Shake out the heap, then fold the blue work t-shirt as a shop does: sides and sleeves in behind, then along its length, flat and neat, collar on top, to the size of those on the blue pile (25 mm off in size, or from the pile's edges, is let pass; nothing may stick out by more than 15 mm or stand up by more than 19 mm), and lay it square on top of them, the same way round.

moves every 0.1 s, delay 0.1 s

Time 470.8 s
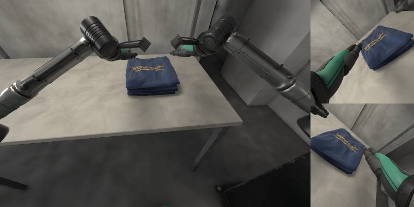C545 R531566367497599516482484597030t555604574i526643597m505653602r483643600l460623585e601554286 L472566360498598518504518402030t555396574i527356597m504346602r482355598l460377586e410554278 E494536

hold
hold
hold
hold
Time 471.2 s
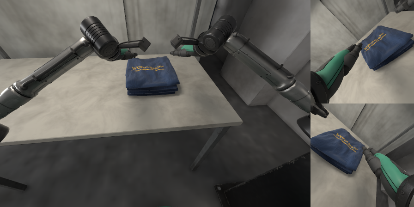C545 R531566367497599516482484597030t555604574i526643597m505653602r483644600l460623585e601554286 L472566360498598518504518402030t555396574i527356597m504346602r482355598l460377586e410554278 E494536

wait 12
Rr500502498
Rr499503497
hold
Rr500502497
Rr500502497
hold
Rr500502498
hold
Rr500502497
done
